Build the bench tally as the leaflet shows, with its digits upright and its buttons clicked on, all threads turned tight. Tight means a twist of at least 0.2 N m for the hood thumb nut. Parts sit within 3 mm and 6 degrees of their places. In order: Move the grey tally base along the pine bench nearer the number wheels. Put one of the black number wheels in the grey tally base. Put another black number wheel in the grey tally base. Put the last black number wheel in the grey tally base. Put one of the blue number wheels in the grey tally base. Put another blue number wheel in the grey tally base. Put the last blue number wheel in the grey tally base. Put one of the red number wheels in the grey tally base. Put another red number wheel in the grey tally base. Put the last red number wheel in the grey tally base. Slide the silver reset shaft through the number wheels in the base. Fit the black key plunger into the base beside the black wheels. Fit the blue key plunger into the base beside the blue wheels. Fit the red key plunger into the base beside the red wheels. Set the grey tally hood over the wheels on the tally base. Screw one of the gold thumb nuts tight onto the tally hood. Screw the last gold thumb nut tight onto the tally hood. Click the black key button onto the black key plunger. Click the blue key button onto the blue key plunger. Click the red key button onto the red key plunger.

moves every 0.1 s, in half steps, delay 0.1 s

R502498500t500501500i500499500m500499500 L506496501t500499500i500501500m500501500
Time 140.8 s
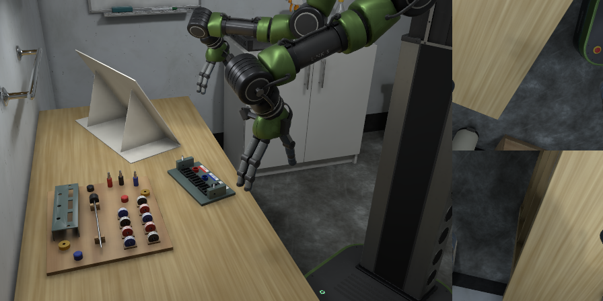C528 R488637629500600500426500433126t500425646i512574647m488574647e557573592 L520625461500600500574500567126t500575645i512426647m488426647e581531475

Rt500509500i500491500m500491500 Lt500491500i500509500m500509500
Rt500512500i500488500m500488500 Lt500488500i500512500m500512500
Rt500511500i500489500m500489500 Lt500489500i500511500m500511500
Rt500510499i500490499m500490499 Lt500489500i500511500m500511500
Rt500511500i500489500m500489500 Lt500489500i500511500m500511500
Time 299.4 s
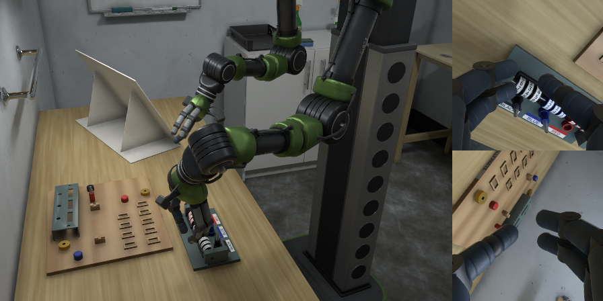C528 R462639531453538420513413452016t500483645i512516646m488516647e548613631 L477653443500600500425500566018t500518645i512483646m488483647e553607490

R445508485446580456500
R445508485446580454500
R445508485446580454500
R443506483444582452500
R443506483443582451500
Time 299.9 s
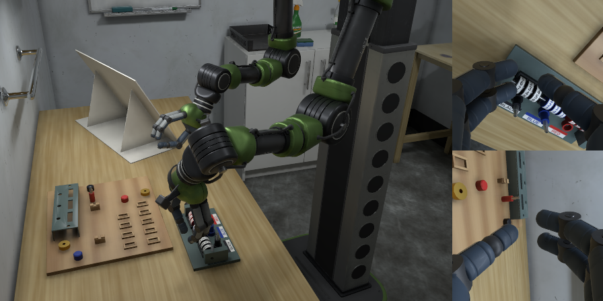C528 R449641528423530443467406494016t500483645i512516646m488516647e542614625 L477653443500600500425500566018t500518645i512483646m488483647e553607490

R443506483443584449500
R443506483445584446500
R445508485447582446500
R453508487454572453500
R462510490461560460500
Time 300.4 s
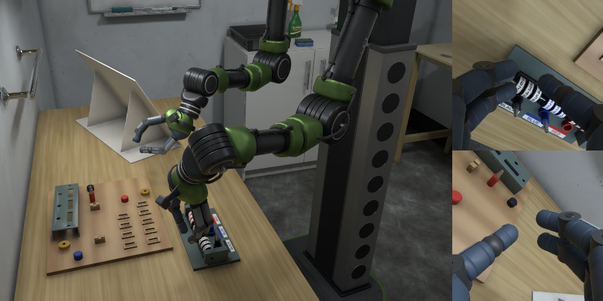C528 R436643525414547481451434557016t500483645i512516646m488516647e530614610 L477653443500600500425500566018t500518645i512483646m488483647e553607490

R468508491468550467500
R470508493470546468500
R473508494472546468500
R473510494472546468500
R473510494474544468500
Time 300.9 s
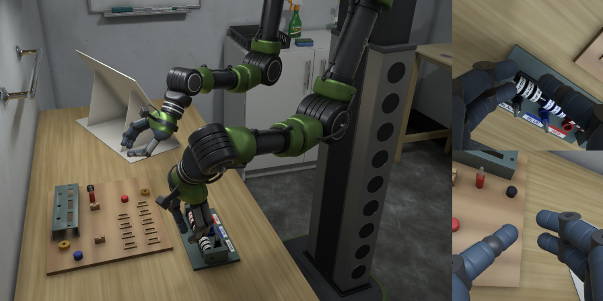C528 R430646523424565498464460585016t500483645i512516646m488516647e522613603 L477653443500600500425500566018t500518645i512483646m488483647e553607490

R473512494474544468500
R473512494474544468500
R473514494474546468500
R473514494476546465500
R473516496476546465500
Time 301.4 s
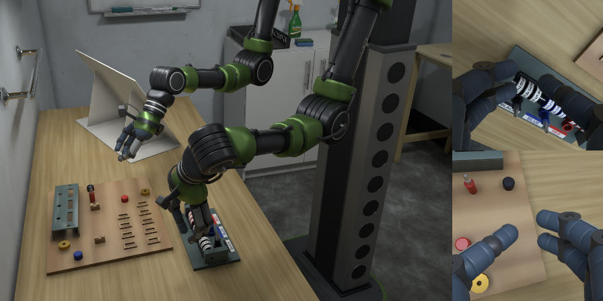C528 R424649522441581506487482598016t500483645i512516646m488516647e514610596 L477653443500600500425500566018t500518645i512483646m488483647e553607490

R475516496476546463500
R475516496478548463500
R475516498478548463500
R475516498480548463500
R475518498479550461500
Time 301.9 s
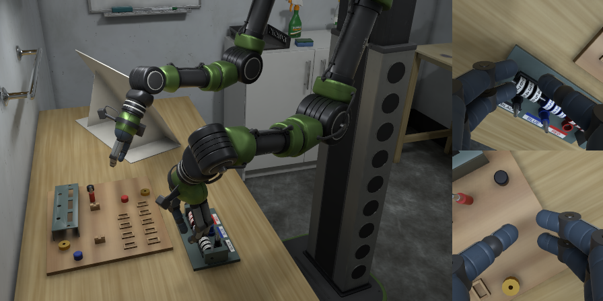C528 R419653521467594508517498598016t500483645i512516646m488516647e505606591 L477653443500600500425500566018t500518645i512483646m488483647e553607490

R477516496482548462500
R484512499487536472500
hold
R498500502
hold
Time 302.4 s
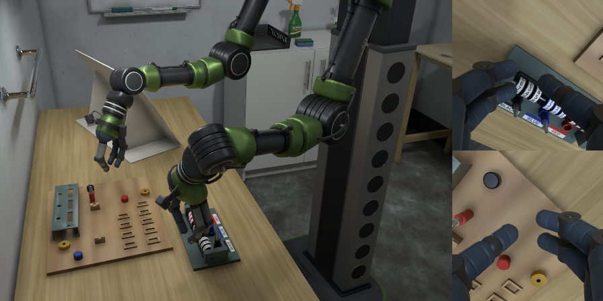C528 R416656520488599505541501591016t500483645i512516646m488516647e498602587 L477653442500600500425500566018t500518645i512483646m488483647e553607490

hold
hold
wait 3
R501500504
hold
hold
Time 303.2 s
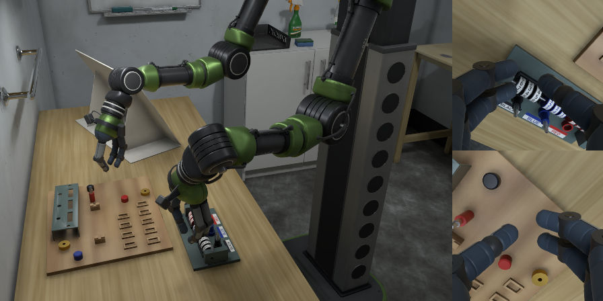C528 R416656520488599504542501591016t500483645i512516646m488516647e498602588 L477653443500600500425500566018t500518645i512483646m488483647e553607490

hold
hold
R494504501494516487500
R486508500488530478500
R486506500488528478500
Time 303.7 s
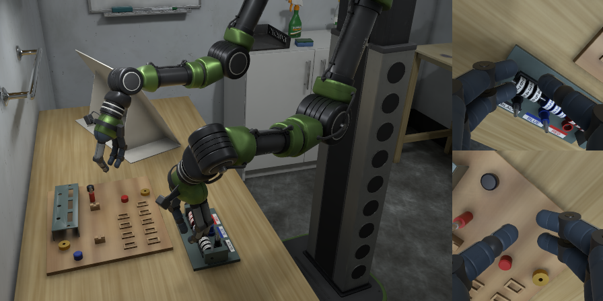C528 R415657520494600503548501588016t500483645i512516646m488516647e496601587 L478653443500600500425500566018t500518645i512483646m488483647e553607490

R492504501
hold
hold
hold
R499482494 L502470502
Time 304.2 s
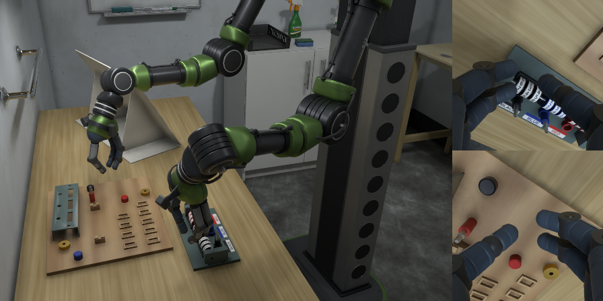C528 R414658520500600500554500584016t500483645i512516646m488516647e494599586 L477653443500600500425500566018t500518645i512483646m488483647e553607490

R496464487 L502440502
R490440477 L500416502
R490424473 L502414502
R490422473 L502436502
R492432477
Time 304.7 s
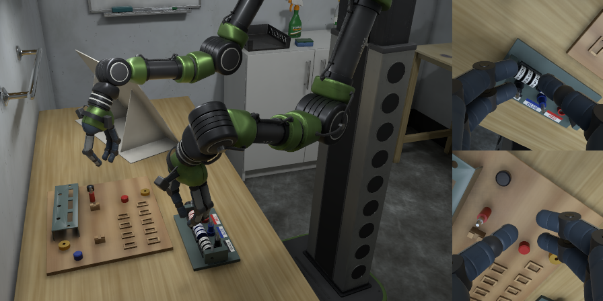C528 R413648516500600500554500584016t500483645i512516646m488516647e492597584 L477641443500600500425500566018t500518645i512483646m488483647e552606489

R495454485
hold
L500496502
hold
hold
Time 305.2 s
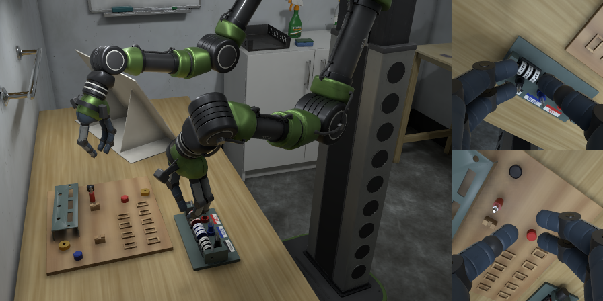C528 R412641513500600500554500584016t500483645i512516646m488516647e489595581 L478638442500600500425500566018t500518645i512483646m488483647e551606488

R500500502
R500510502e496508499 L500508502e498510498
R500526502e498524498 L500524502e498526498
R502544502e498540498 L500544502e498542500
R502554502e498550498 L500556502e500552500
R502556502e498554498 L502558502e500556500
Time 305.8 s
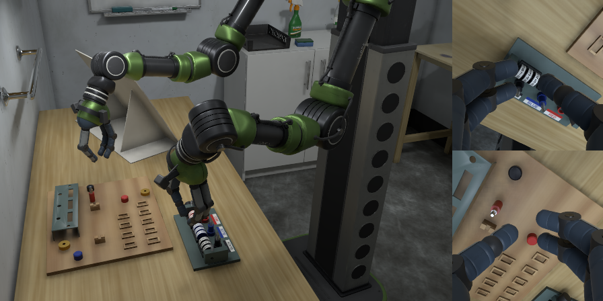C528 R412646513500600500554500584016t500483645i512516646m488516647e489598581 L477642442500600500425500566018t500518645i512483646m488483647e551609488

R503548504e498552498 L503548504e498554498
R503532504e498536498 L503530504e498538498
hold
R500504502
R500500502
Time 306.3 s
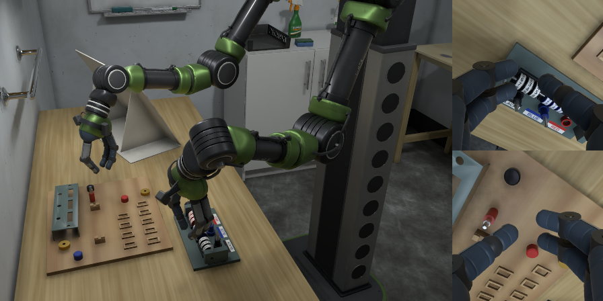C528 R412654513500600500554500584016t500483645i512516646m488516647e490607581 L478650443500600500425500566018t500518645i512483646m488483647e551618488

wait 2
R496496487
R489496471
R482500450
R476506437500502500500
R476516441
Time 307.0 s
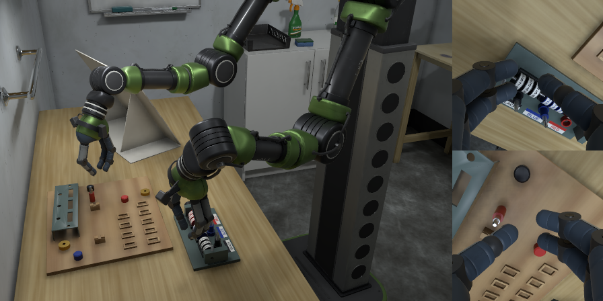C528 R410654508500600500554500584016t500483645i512516646m488516647e486602576 L478650443500600500425500566018t500518645i512483646m488483647e551618489

R482524452
R492520473
R496510488
hold
hold
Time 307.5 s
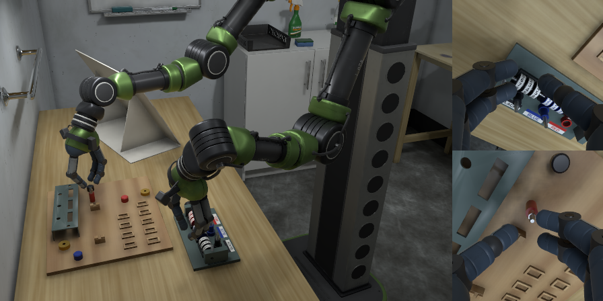C528 R406658500500600500555500584016t500483645i512516646m488516647e482596571 L478650443500600500425500566018t500518645i512483646m488483647e551619489

hold
hold
R503518504
R503538506
R503554506
R503554506t500504500i500496500m500496500
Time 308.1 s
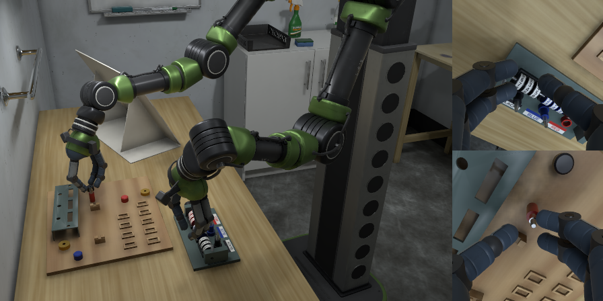C528 R407661500500600500555500584016t500483645i512516646m488516647e482596571 L478650443500600500425500566018t500518645i512483646m488483647e551619489

R501540504t500505500i500495500m500495500
Rt500505500m500495500
Rt500505500i500495500m500495500
Rt500505500i500495500m500495500
Rt500501500i500499500m500499500
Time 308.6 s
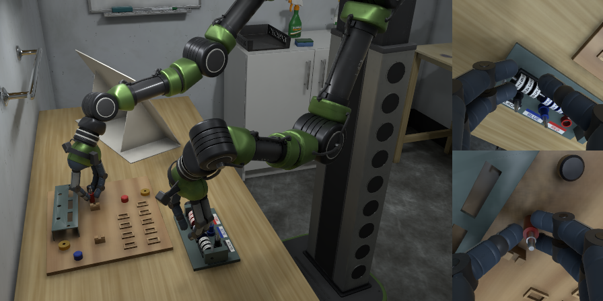C528 R406668501500600500555500584005t500489646i512511647m488510647e481594571 L478650443500600500425500566018t500518645i512483646m488483647e551619489

Rt500504498i500498498m500497498
Rt500507496i500495497m500495497
Rt500509496i500494497m500493497
Rm500494498
Rt500507497i500493498
hold
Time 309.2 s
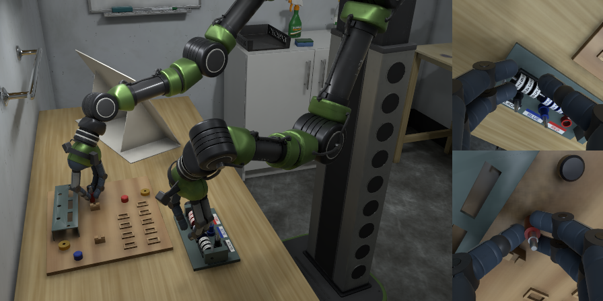C528 R406668501500600500555500584002t500490645i512511646m488509646e481595571 L478650443500600500425500566018t500518645i512483646m488483647e551619489

hold
hold
R504494501
R516476499500496502500
R534454495501492504500
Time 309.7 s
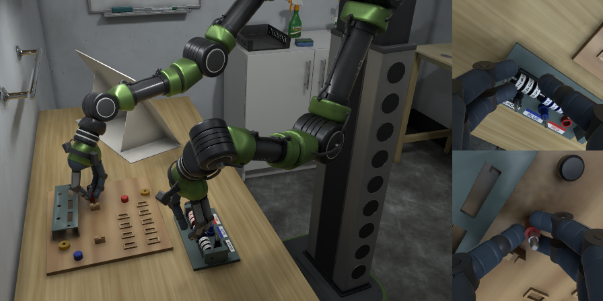C528 R407667501500600500555500584002t500490645i512510647m488509646e482595571 L478650443500600500425500566018t500518645i512483646m488483647e551619489

R563430490501486508500
R590416481502482510500
R618422477502476512500
R635438472502474514500
R647462470502474514500
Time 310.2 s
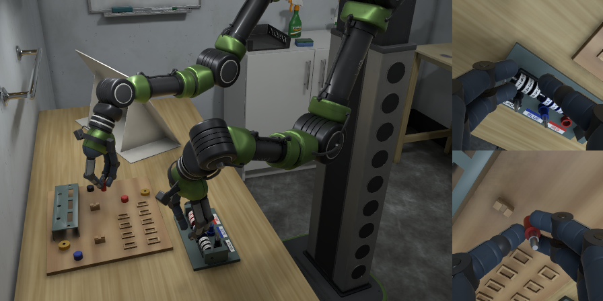C528 R419655497495600500546502589002t500490645i512510647m488509646e492605574 L478650443500600500425500566018t500518645i512483646m488483647e551619489

R653480467502474512500
R655492467502474512500
R655498467502474512500 L500498502
R655502467502474512500
R655510467502474512500
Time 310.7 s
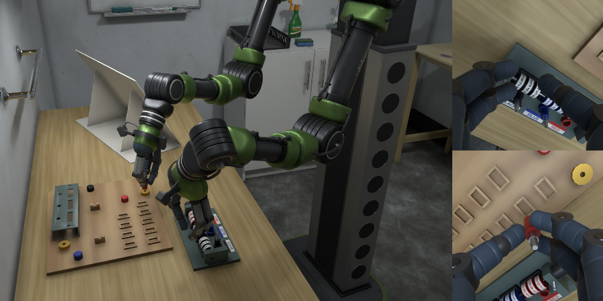C528 R452651490484599499527505596002t500490645i512510647m488509646e512616579 L478650443500600500425500566018t500518645i512483646m488483647e551618488

R651524467502474512500
R645538468502476512500
R621544474502480510500
R594540481501484508500
R559530490501488506500
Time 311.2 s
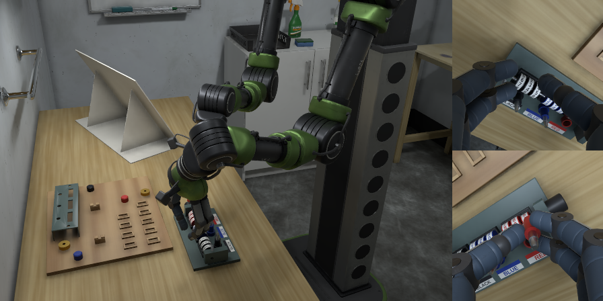C528 R480657483476597498511505599002t500490645i512510647m488509646e524620582 L478650443500600500425500566018t500518645i512483646m488483647e551618488

R534518496t500506498i500492497
R516508499
hold
hold
Rt500505498i500494498m500497499
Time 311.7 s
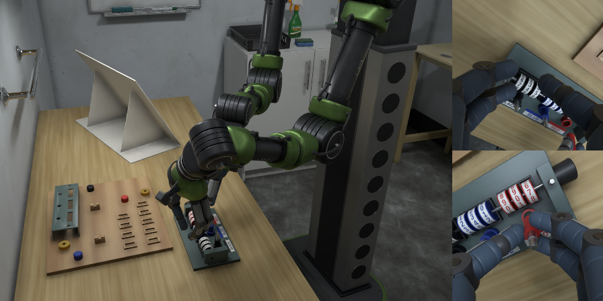C528 R485660482474597497507505600002t500490645i512510646m488508646e525620583 L478650443500600500425500566018t500518645i512483646m488483647e551618488

Rt500504499i500495498m500498499
hold
R500500502
R498508502498500498500t500505498m500497499
R498516500
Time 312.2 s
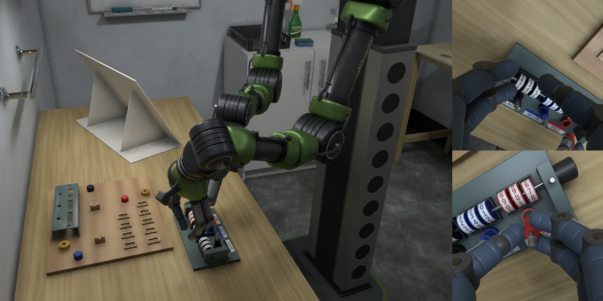C528 R485660481475597497507505600003t500490646i512510646m488509646e525620583 L478650443500600500425500566018t500518645i512483646m488483647e551618488

R496522501497498496500
R496520499
R498518500
R500514502
R503508504
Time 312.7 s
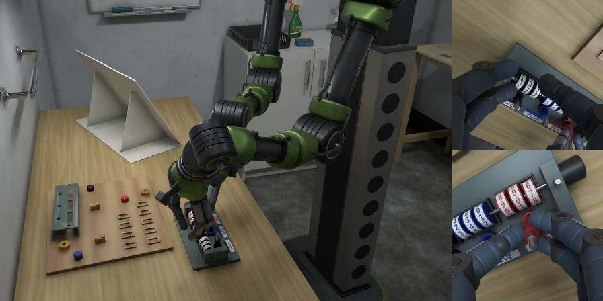C528 R485664481476597496506506600003t500490645i512510646m488509646e525620583 L478650443500600500425500566018t500518645i512483646m488483647e551618488

R505504503500500498500
R503502504502500489500
R498502502507500479500
R492502499511500468500
R489504498512500464500
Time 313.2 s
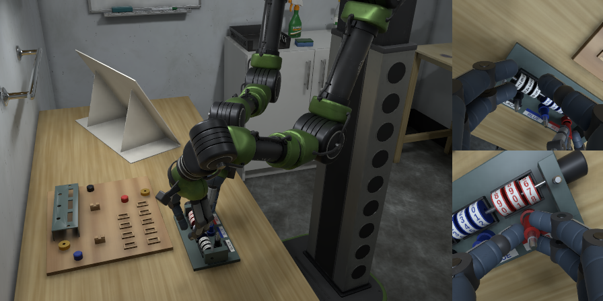C528 R485665481485599499506502600003t500490645i512510646m488509646e523619581 L478650443500600500425500566018t500518645i512483646m488483647e551618488

R488506498511498468500
R491508497508498474500
R494508499
R498506500503500491500
R498504502
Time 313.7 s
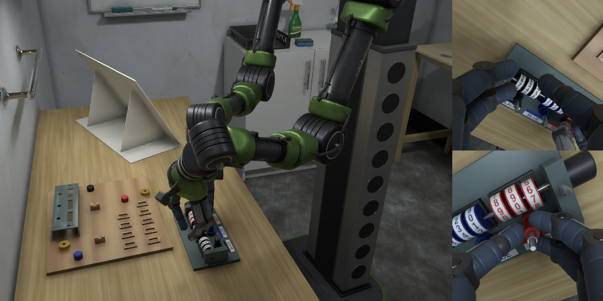C528 R483667480502600504506496600003t500490645i512510646m488509646e518616575 L478650442500600500425500566018t500518645i512483646m488483647e551618488

hold
hold
hold
hold
hold
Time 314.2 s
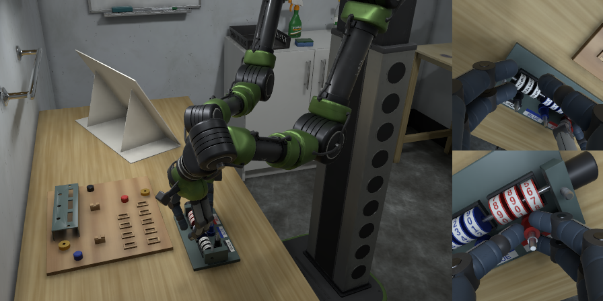C528 R483668481502600505506495600003t500490645i512510646m488509646e517615575 L478650443500600500425500566018t500518645i512483646m488483647e551618488

Rt500503499i500497498m500498499
Rt500501500i500499500m500499500
Rt500499500i500501500m500501500
Rt500497500i500502500m500503500
Rt500496500i500503500m500504500
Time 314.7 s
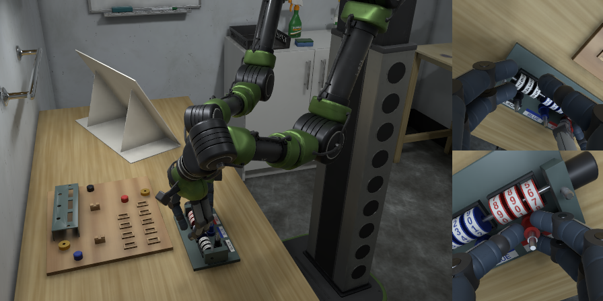C528 R483668481502600505506495600005t500488646i512511647m488510647e517615575 L478650443500600500425500566018t500518645i512483646m488483647e551618488

Ri500503500m500504500
Ri500503500
Rt500499500i500501500m500502500
R503498504t500498500i500502500m500502500
R501496506m500502500
R501494506t500497500i500503500m500503500
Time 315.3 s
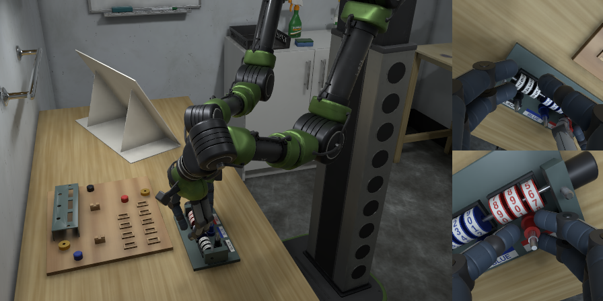C528 R483668481502600505506495600014t500484646i512515646m488515647e517616575 L478650442500600500425500566018t500518645i512483646m488483647e551618488

R501492506m500502500
R501492506i500503501
Ri500503501
hold
hold
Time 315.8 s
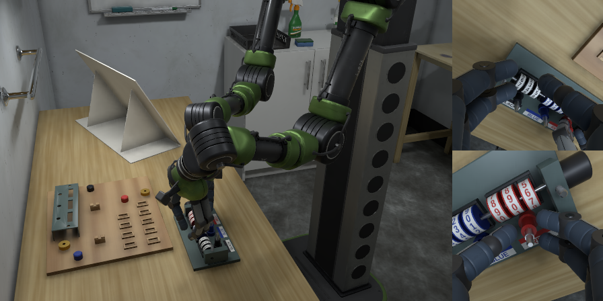C528 R483667481502600505506495600018t500482646i512516647m488517647e517616576 L478650443500600500425500566018t500518645i512483646m488483647e551618488

R500486502 L517494479497500509500t500502500i500498500m500498500
R500474502i500503500 L535490454493500517500t500510500i500490500m500490500
R502460500i500502500 L560488421486500529500t500518500i500482500m500482500
R502450502i500499500 L578492396484500537500t500524500i500476500m500475500
R505440505 L588500382481500544500t500519500i500480500m500480500
R506434513 L589508378479500544500
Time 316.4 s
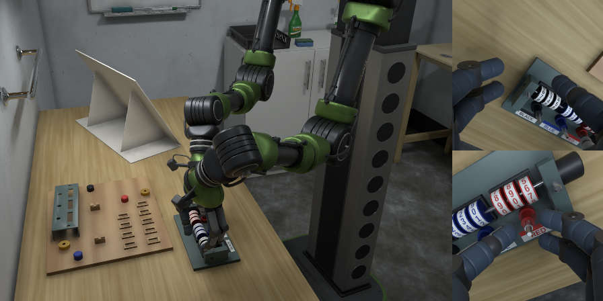C528 R483660481502600504506495600019t500482646i512518647m488517647e517615575 L486649429484599494426492567058t500538646i512464647m488464647e559620487

R514426536 L580518392480500540500
R522426557 L565520414485498531500t500502500
R526446571 L542516447489498520500
R526470571 L522508474
R519490552
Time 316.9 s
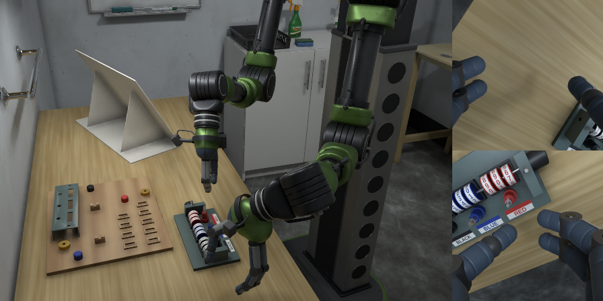C528 R487648489502600504506496600018t500482646i512517647m488517647e520619581 L499652410462591484428482568073t500546646i512455647m488456647e567621486

R511498531
L502500502500500500500
hold
hold
hold
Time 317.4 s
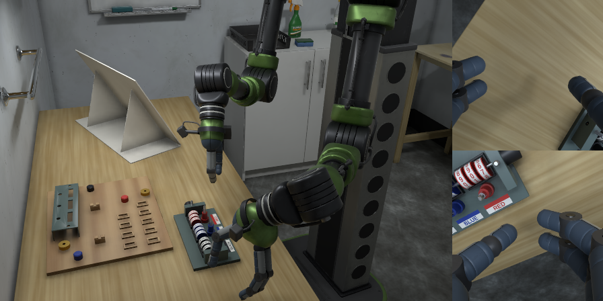C528 R488647494502600505506495600018t500482646i512517647m488517647e521620584 L500653410461591483429482568074t500546646i512455647m488456647e567621486

hold
hold
hold
L499496504
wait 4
B500500498
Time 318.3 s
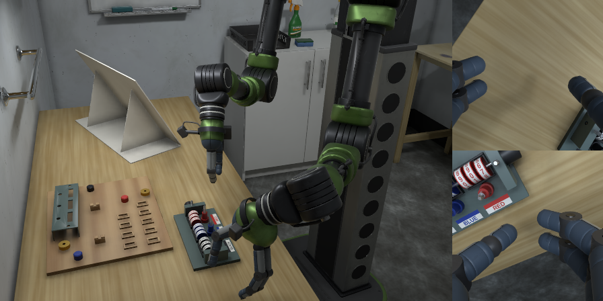C528 R489647494502600505506495600018t500482646i512517647m488517647e521620584 L499652410461591483429482568074t500546646i512455647m488456647e567621486

B500499491
B500497481
B500495470
B499494461
B499493453
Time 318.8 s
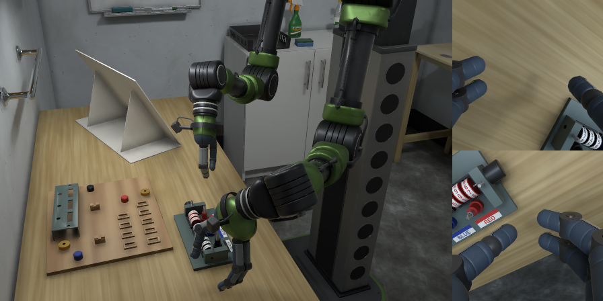C528 R481647504503600505514495599018t500482646i512517647m488517647e521620591 L485652419460591486435482574074t500546646i512455647m488456647e559621489

B499492445
R502498501 L502498501 B499491438
B499490433
B499489428
B499489424
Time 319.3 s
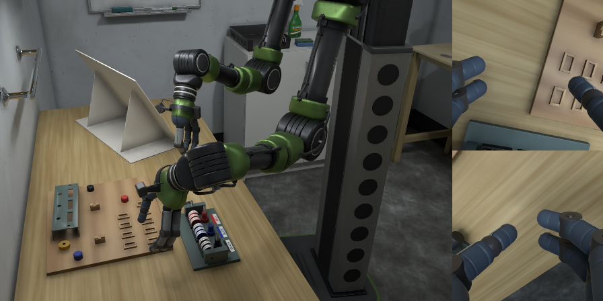C528 R467647530504600504535495594018t500482646i512517647m488517647e524620604 L453652446458591495452482586074t500546646i512455647m488456647e542621497

B499489421
B499488421
B498488422
B498489423
B499490426
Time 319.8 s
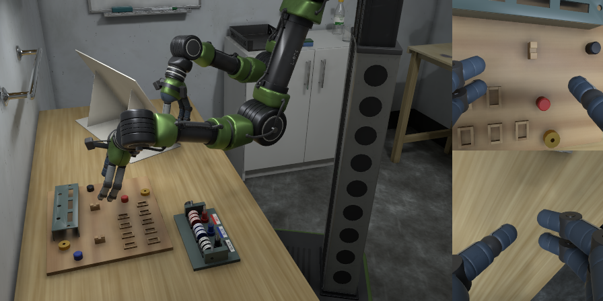C528 R458647570505600502561495579018t500482646i512517647m488517647e534620624 L419653495459591508479482596074t500546646i512455647m488456647e519621517

B499490430
B499490436
B499491442
B499493450
B499494458
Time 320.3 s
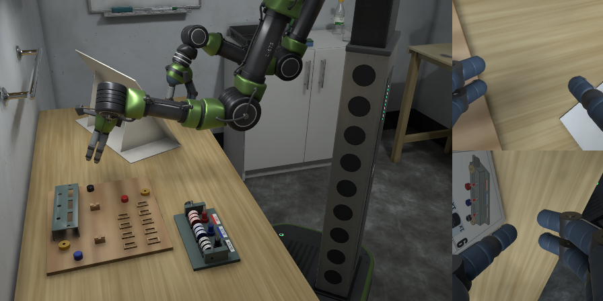C528 R460647607505600501580495560018t500482646i512517647m488517647e549620640 L402652544462591518506482598074t500546646i512455647m488456647e504621542

B500495467
B500497477
B500499487
hold
hold
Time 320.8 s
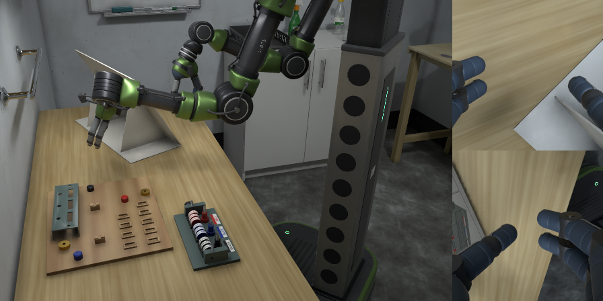C528 R462647617505600501584495554018t500482646i512517647m488517647e553620643 L400652559464591521513482598074t500546646i512455647m488456647e501621549

hold
hold
hold
E505499
E524496
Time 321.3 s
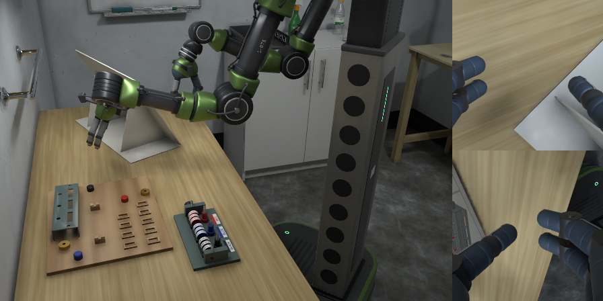C528 R462647617505600501584495554018t500482646i512517647m488517647e553620643 L400652559463591521513482598074t500546646i512455647m488456647e501621549

E554492
E588487
E617483
E634480
E638480
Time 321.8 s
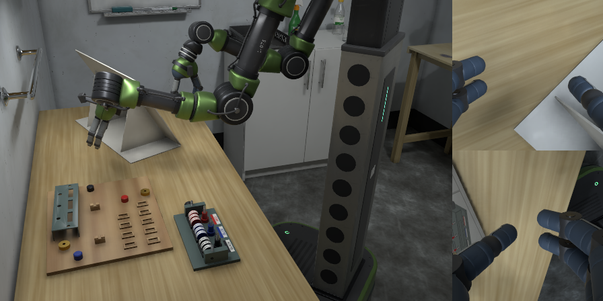C528 R462647617505600501584495554018t500482646i512517647m488517647e553620643 L400652559463591521513482598074t500546646i512455647m488456647e501621549

E627481
E603485
E568490
hold
hold
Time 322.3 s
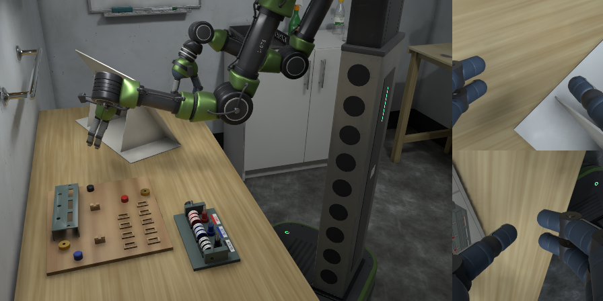C528 R462647617505600501584495554018t500482646i512517647m488517647e553620643 L400652559463591521513482598074t500546646i512455647m488456647e501621549

hold
hold
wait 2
L502496496500496500500
L501492474505480493500
L501488446511462485500
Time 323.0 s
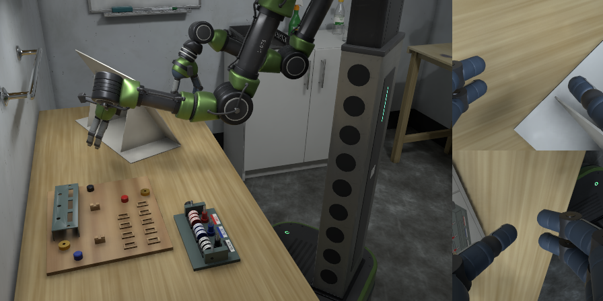C528 R462647617505600501584495554018t500482646i512517647m488517647e553620643 L400652558464591521510481598074t500546646i512455647m488456647e501621549

L499484414518440478500
L497482392521424472500
L498484380523416470500
L498488376523412468500
L498492376523412468500
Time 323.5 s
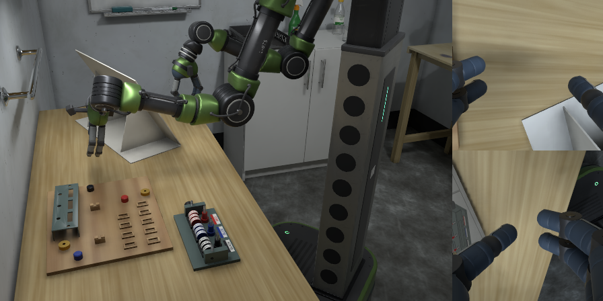C528 R462647617505600501584495554018t500482646i512517647m488517647e553620643 L399650537472594518459471586074t500546646i512455647m488456647e501621543

L498494374523410468500
L498496374525410467500
L497496372523410468500
L497498372523410468500
L497500372523410468500
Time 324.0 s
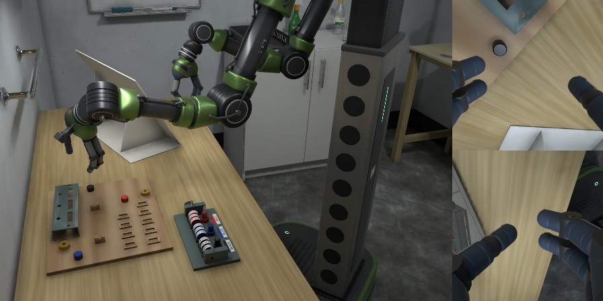C528 R462647617505600501584495554018t500482646i512517647m488517647e553620644 L398650511483596520411476540074t500546646i512455647m488456647e497618535

L498506374523410468500
L498510376523412470500
L499514386521420472500
L500516401518430476500
L502510436510452483500
